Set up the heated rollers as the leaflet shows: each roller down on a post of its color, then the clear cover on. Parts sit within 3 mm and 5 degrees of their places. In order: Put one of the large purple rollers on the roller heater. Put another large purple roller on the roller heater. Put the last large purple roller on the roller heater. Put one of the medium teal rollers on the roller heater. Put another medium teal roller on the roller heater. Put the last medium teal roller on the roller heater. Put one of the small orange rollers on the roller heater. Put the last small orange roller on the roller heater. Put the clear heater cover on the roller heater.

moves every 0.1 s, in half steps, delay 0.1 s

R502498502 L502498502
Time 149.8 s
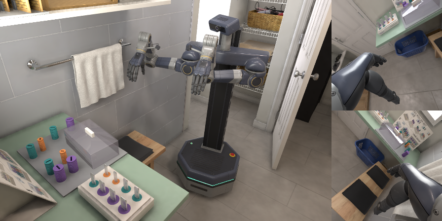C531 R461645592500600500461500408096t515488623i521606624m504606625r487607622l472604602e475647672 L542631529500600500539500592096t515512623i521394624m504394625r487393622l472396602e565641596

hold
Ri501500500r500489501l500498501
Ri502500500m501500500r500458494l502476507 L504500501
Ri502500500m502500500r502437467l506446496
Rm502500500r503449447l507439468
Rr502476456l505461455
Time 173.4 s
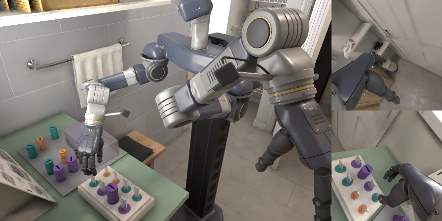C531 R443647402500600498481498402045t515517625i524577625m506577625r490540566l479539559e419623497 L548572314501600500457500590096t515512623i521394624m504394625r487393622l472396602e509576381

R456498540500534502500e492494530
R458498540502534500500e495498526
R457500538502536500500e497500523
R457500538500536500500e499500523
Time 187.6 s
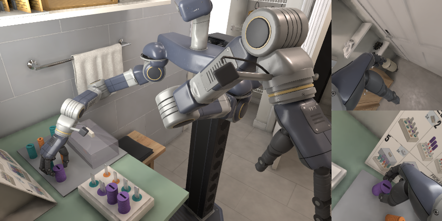C531 R401670419500600500436500423036t515521625i524572626m506573625r490540566l478539559e421633517 L548572314501600500457500590096t515512623i521394624m504394625r487393622l472396602e509576381

R500500502t502527492i499487497m500488496r500500497l501500498
Rt504539484i498481494m499483493
Rt503532488i498484495m499485494r500500497l501501497
Rt502528490r500500497
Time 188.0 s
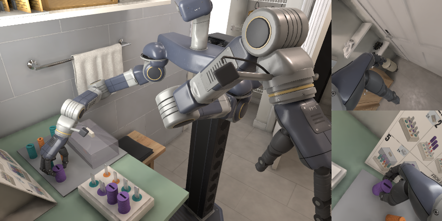C531 R401670419500600500436500423030t515525624i524570626m506570625r490540564l479539558e421633517 L548572314501600500457500590096t515512623i521394624m504394625r487393622l472396602e509576381

Rt502524493i498486496m500487496r500500497l500500498
Rt501519495i498489497m500490497r500500497l500500498
R502494502t501513497i499492498m500493498r500500497l500500498
R502472502t500510498i499494499m500495499l500501498
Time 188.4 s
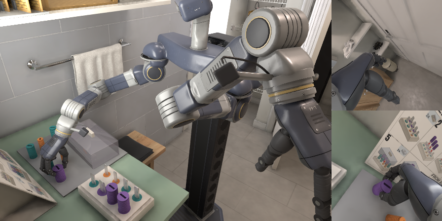C531 R401670419500600500436500423030t515524624i524570625m506570625r490540561l479540555e421633517 L548572314501600500457500590096t515512623i521394624m504394625r487393622l472396602e509576381

R500446502t500508498i499495499m500496499r500501497l500501498e486470493
R500420502500498500500l500501498e482454492
R504404501500496500500t501511498i499494499e481446488
R515402495498496502500t501515497i499492499m500493498r499501499l500501499
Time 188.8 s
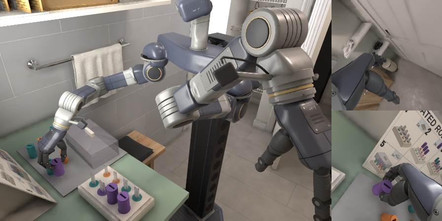C531 R400659419500600500437500423032t515523624i524570625m506570625r490541557l478541552e419627516 L548572314501600500457500590096t515512623i521394624m504394625r487393622l472396602e509576381

R532410487498496502500t501520495i499490498m500491497
R556430475500496500500r500501499
R577454467500496500500t501517496r500501499e495468450
R590474462500496500500t501515497i499491498m500493498e499474447
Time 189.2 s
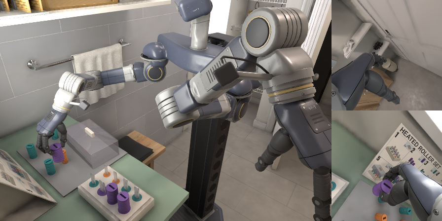C531 R407640416499600499439499421031t515524624i524570626m506570625r490542556l478542551e416618510 L548572314501600500457500590096t515512623i521394624m504394625r487393622l472396602e509576382

R593488459500496500500t501513497i499492498
R593496459498496500500t501512497i499493498m500494498
R593502459498496502500t501511498i499494499m500495499r500501500
R593508459500496502500t501510498e516492433
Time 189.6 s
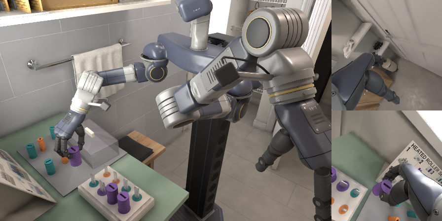C531 R427637406499600499442498419031t515523624i524569626m506570625r490543556l478542551e416614498 L548572314501600500457500590096t515512623i521394624m504394625r487393622l472396602e509576381

R588514462500496500500t501512498e520490434
R570524472
R546530484t501510498
R523526493t501509498i499495498m500496498
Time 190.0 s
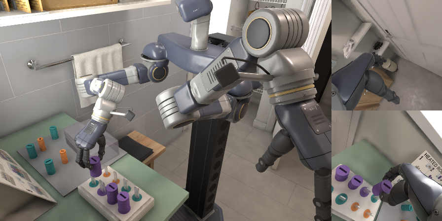C531 R446641398498600499444498417031t515523624i524570626m506570626r490543556l478542551e420613484 L549572313501600500457500590096t515512623i521394624m504394625r487393622l472396602e509576382

R506516499t501507499i499496499m500497499r500500501
R501506504t501506499r500499502l501499501
R501502504t501510498i499494499m500496499
Rt501515497i499492498m500494498
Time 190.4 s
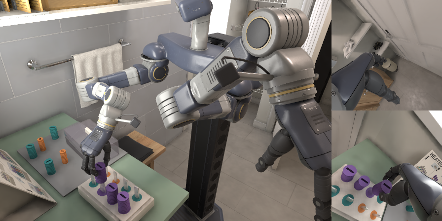C531 R449645396498600499444498417032t515523625i524570626m506570625r490543557l478542551e422615482 L548572314501600500457500590096t515512623i521394624m504394625r487393622l472396602e509576381

Rr500500499
Rt501514497l500501499
R500500502500498500500t501513497r500501498
R498504500
R498506500500498498500i499493499
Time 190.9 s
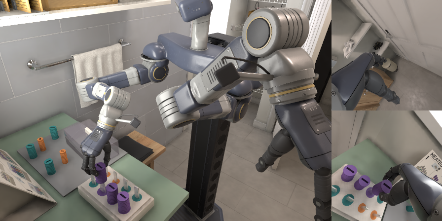C531 R449645396498600499444498417031t516523625i524569625m506570625r490543557l478542551e422615482 L548572313501600500457500590096t515512623i521394624m504394625r487393622l472396602e509576381

R500506502
R501506504500500500500
R501508504t500512497
R501508504t500511498i499494498m500496499
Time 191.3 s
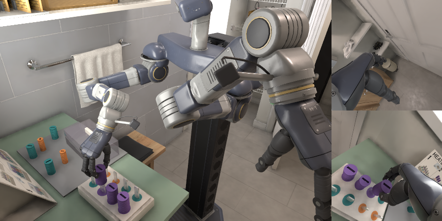C531 R449647396499600499445499417031t516523624i524570626m506570625r490543556l478542551e422617483 L548572314501600500457500590096t515512623i521394624m504394625r487393622l472396602e509576381

R500506502t500510498
hold
R501500504t501512498m500495499
Rt501515496i499492498m500494498
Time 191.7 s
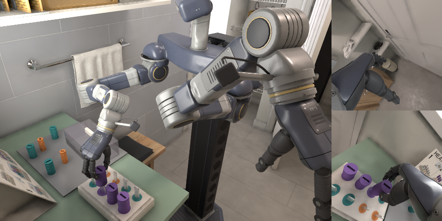C531 R448648396499600499445499417032t515523624i524569625m506570625r490543556l478542551e422617483 L548572314501600500457500590096t515512623i521394624m504394625r487393622l472396602e509576381

Rt501516496m500493498
hold
hold
Ri499491498
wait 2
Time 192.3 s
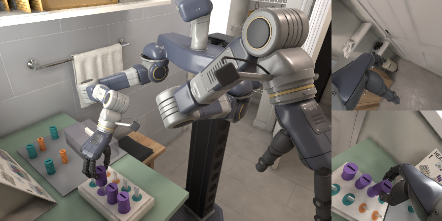C531 R448648396499600499445499417031t515524624i524569625m506570625r490543556l478542551e422618483 L548572314501600500457500590096t515512623i521394624m504394625r487393622l472396602e509576381

R501510504500500502500i498491498
R501520504
R500528502
R500532502e501512506
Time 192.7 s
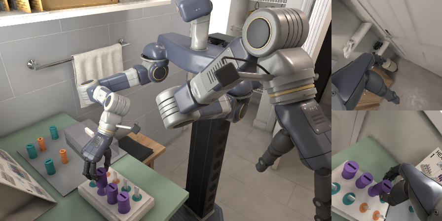C531 R448652396498600499445498417031t515524624i523570625m506570625r490543556l478542551e422619483 L548572314501600500457500590096t515512623i521394624m504394625r487393622l472396602e509576381

R501532504
R501528504
R501522504
R500512502t501512498i499493499m500495499
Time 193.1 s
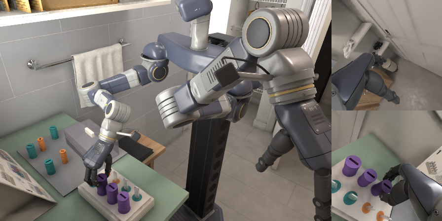C531 R449659397498600499445498417031t515524624i523570625m506570625r490543556l478542551e422622485 L548572314501600500457500590096t515512623i521394624m504394625r487393622l472396602e509576381

R500504502t500504500i500498500m500498500
Rt500499500i500501500m500501500
Rt500498500i500502500m500502500
Rt500497500i500503500m500503500
Rt500496500i500504500m500504500
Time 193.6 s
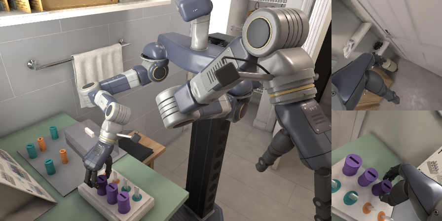C531 R448660396498600499445498417035t515521625i524572626m506572626r490543556l478542551e422623485 L548572314501600500457500590096t515512623i521394624m504394625r487393622l472396602e509576381

Rr500500501
Rt500498500r500500503l500500503
Rr500497506l501498505
Rr500499504l500499503
